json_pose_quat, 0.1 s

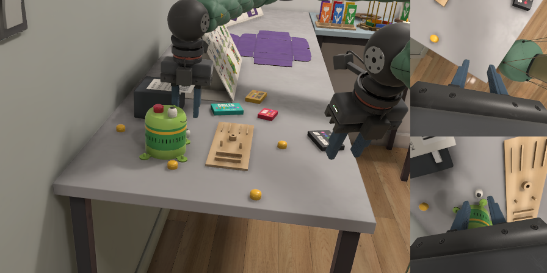R 851 -81 66, 0 0 -100, -98 18 0, 36. L 577 192 118, 6 -37 -93, -98 -18 1, 38. Camera 863 858 474, -6 -89 -45, -100 4 4
{"right": {"position": [0.851, -0.081, 0.066], "rotation": [0.001, -0.640, 0.768, 0.002], "gripper": 0.036}, "left": {"position": [0.577, 0.192, 0.118], "rotation": [0.124, 0.754, -0.629, 0.145], "gripper": 0.038}}

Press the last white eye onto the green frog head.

{"right": {"position": [0.851, -0.082, 0.049], "rotation": [0.000, -0.616, 0.788, 0.001]}, "left": {"rotation": [0.124, 0.753, -0.629, 0.144]}}
